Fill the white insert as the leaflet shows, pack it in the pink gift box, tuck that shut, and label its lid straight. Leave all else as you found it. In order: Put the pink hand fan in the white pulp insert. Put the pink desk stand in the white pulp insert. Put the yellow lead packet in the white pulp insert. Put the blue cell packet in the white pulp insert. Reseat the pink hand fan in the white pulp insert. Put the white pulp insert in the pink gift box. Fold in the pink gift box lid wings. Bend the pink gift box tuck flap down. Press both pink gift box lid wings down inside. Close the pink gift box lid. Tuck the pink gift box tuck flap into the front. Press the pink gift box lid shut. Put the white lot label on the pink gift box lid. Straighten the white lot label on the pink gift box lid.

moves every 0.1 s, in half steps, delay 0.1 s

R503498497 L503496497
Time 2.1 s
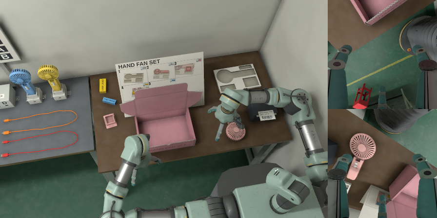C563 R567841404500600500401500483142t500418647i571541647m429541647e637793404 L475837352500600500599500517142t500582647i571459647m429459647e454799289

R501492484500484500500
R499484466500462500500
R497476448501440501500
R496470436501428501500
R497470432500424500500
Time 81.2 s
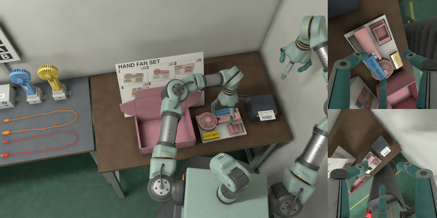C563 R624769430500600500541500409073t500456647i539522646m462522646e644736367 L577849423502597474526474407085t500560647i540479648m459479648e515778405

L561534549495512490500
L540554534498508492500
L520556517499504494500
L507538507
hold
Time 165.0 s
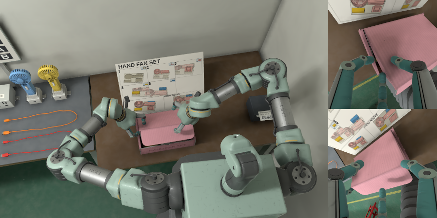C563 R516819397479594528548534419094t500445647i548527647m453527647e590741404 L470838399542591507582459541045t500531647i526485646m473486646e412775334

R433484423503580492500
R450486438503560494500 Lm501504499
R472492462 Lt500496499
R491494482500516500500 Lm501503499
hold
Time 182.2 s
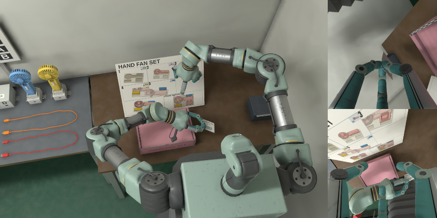C563 R522806431495600507578508438074t500455647i539523647m461523646e591736403 L537837398590542492458591503000t500507645i505496646m495497645e431789356

R497624416492444486500 L340506507499474514500
R497622418492446486500 L340506509501472516500
R496618420492448486500 L342506509501472516500
R498610424492452486500 L350504509501474516500
R498598433494456489500 L391502506500480512500
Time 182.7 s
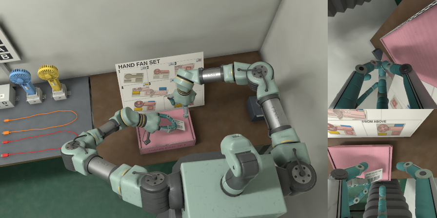C563 R522828417503600502595498467074t500455647i539523647m461523646e586746403 L507839400586550507450587495000t500507645i505496646m495497645e418781343

R498580445496464491500 L440500503
R501552464497476495500
R504526480
hold
hold
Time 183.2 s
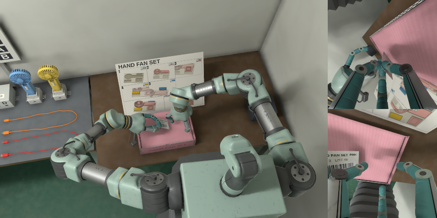C563 R521843407508600499599492490074t500455647i539523647m461523646e580755402 L493840401583554514447584490000t500507645i505496646m495497645e414777336

R501498496
hold
hold
hold
R506498499 L504498499
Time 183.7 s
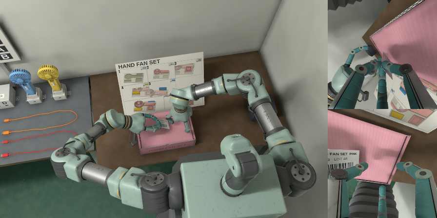C563 R521844407508600499599492490074t500455647i539523647m461523646e580755402 L493840401583554514446584490000t500507645i505496646m495497645e414777336

L506498499
hold
hold
R502496498
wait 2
R500496498 L503516496507506507500
R498494498 L505534495512510514500
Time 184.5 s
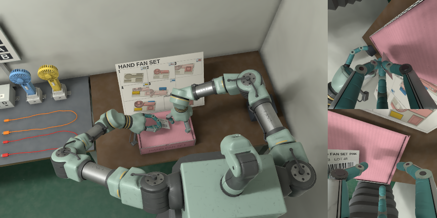C563 R521844407508600499599492490074t500455647i539523647m461523646e581755402 L493840401583554514446584490000t500507645i505496646m495497645e414778337

R494498497 L509542496508510522500
R492502497 L511538498503506527500
R491508496 L514530499498502532500
R491512496 L518524501495500536500
R492518497 L518518501495500538500
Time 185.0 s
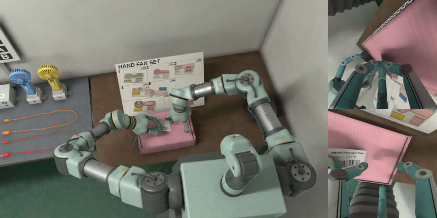C563 R520844407508600499599492490074t500455647i539523647m461523646e579755402 L494847401575565512435576496000t500507645i505496646m495497645e415777341

R492522497 L518514501495500536500
R495526495 L514510501497500530500
R495528495 L510506500498500522500
R496526497
R500524498
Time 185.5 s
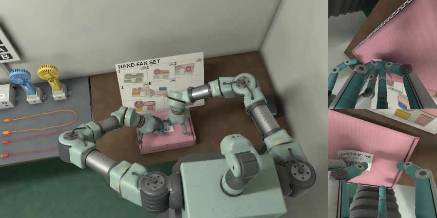C563 R518849406508600499599491490074t500455647i539523647m461523646e577759401 L496851401559580509420559494000t500507645i505497646m495497645e419772350

R502520498 L506498499
R502516498
hold
hold
hold
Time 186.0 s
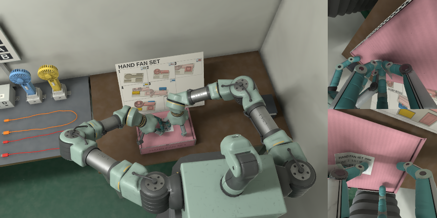C563 R517853406508600499599492490074t500456647i539523647m461523646e576762400 L497852401557582509418557494000t500507645i505497646m495497645e419771351

R505506497t500499500 Lt500483490i479513484m521512484
R505508497 Lt500494497i492505495m508505495
Lt500501500i501500500m499500500
L502496498t500502500i502499500m498499500
Rt500498501 L500494498t500503500i503498500m497498500
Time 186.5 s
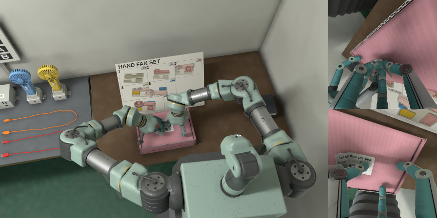C563 R517853406507600500599493490073t500456646i539523647m461523646e576762400 L497852401557582509418557494000t500509646i506496646m494496646e419771351

R505506497499500496500 L494494497t500504499i503498499m497498499
L485494495t500513500i511494500m488493500
Rt500497501 L473492493t500522499i518490501m478487500
L455488490t500524498i519489501m473484499
R507506497 L441484487t500526498m476485498
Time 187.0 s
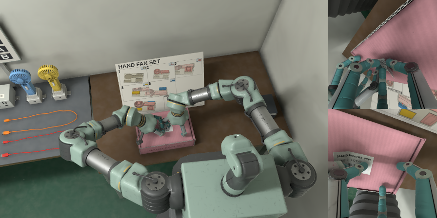C563 R517853406507600499599493491076t500452647i539523647m461523646e576762400 L496851401557581509419558494022t500519646i516491646m484491646e419771350

R509496496t500504500 L420474483t500522500m490494500
R507488497t500505500 L410460483t500512502m502501502
R487486502t500505500 L396446481m507504502
R466486510t500504500 L390430480t500495502i501500500
R464498508t500501500 L392418478t500491501
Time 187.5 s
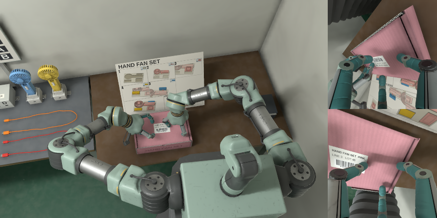C563 R517852407508600499599492490074t500455647i539523647m461523646e575762400 L480846398557582509418558494062t500545645i529483647m467481646e412766340

R477512504 L404414480t500491501
R492516501t500499500 L435434486
L467460492t500497500
R504498499500498500500
R502488498t500497501
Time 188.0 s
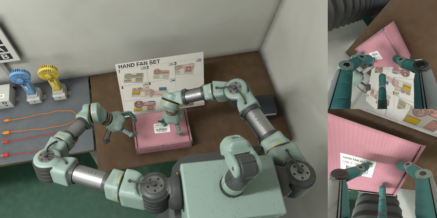C563 R512853408508600499599492490072t500458646i539523647m461523646e570763398 L463832395557582510419558494053t500535647i530483647m470483646e406758328

R478486496t500496501
R455488492
R455500490t500499500
R473512491t500501500
R493516495
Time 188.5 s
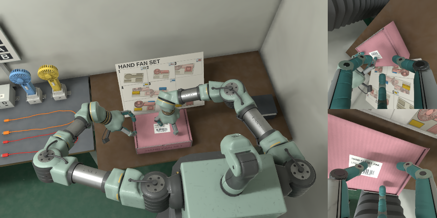C563 R507852407509600499599491491075t500454647i539523647m461523646e565763396 L462832395557582509419558494052t500534646i530483647m470483646e406758327

R502510498
R506498499t500499500
R507488495
R509486475t500499500
R508488457
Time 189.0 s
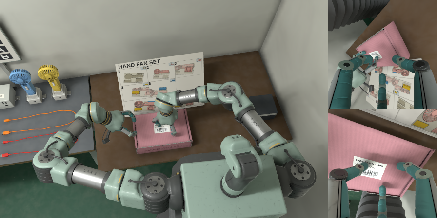C563 R506853407508600499599492491074t500455647i539523647m461523646e564764395 L463832395557582509418558494052t500534646i530483647m470483646e406758328

R508500457
R507512471
R506516487
R505510495
R505498497
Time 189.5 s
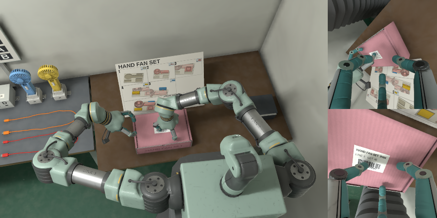C563 R506853401508600500599492491074t500456646i539523647m461523646e565763396 L463832395557582509418558494052t500534646i530483647m470483646e406758327

R509488498
R530484502
R550486507
R548500507
R532512504
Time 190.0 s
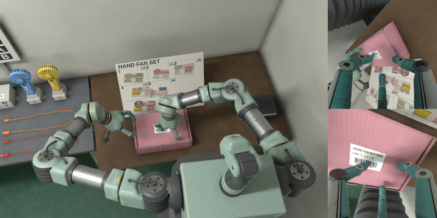C563 R510852402509600499599491491074t500455646i539523647m461523646e568762397 L462832395557582509419558494052t500534646i530483647m470483646e406758328

R514516501
R506512499
hold
hold
hold
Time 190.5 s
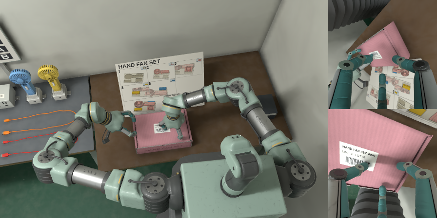C563 R513853402508600500599492491074t500456646i539523647m461523646e572762399 L462832395557582509418558494052t500534646i530483647m470483646e406758327

Rt500499501
hold
hold
R504498499
R505488497t500499501
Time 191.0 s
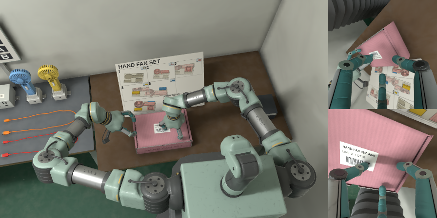C563 R513853402507600500599493492074t500456646i539523647m461523646e572763399 L463832395557582509418558494052t500534646i530483647m470483646e406758328

R498476498
R489468494500502498500t500499501
R459470488500506498500t500501500
R438482482500508500500t500501500
R438502484t500501499
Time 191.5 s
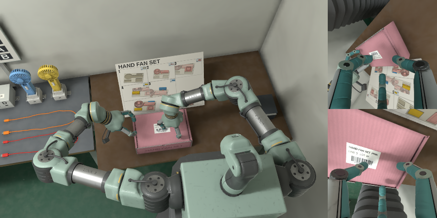C563 R510849402509600499599491490074t500455647i539523647m461523646e570760398 L463832395557582509418558494052t500534646i530483647m470483646e406758327

R457520488500504500500
R481528494
R494526497
R500518498
hold
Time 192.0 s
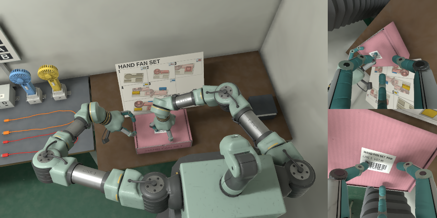C563 R502853400509600499599491487073t500456646i539523647m461523646e561764394 L462832395557582509419558494052t500534646i530483647m470483646e406758328

R505496497
R504484499t500498501
R502474509
R498470520
R499484528
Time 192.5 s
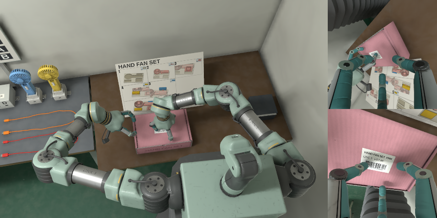C563 R502851402508600499599491487074t500455647i539523647m461523646e561762394 L462832395557582509419558494052t500534646i530483647m470483646e406758328

R498504530
R500520522
R502526513
R503520505
hold
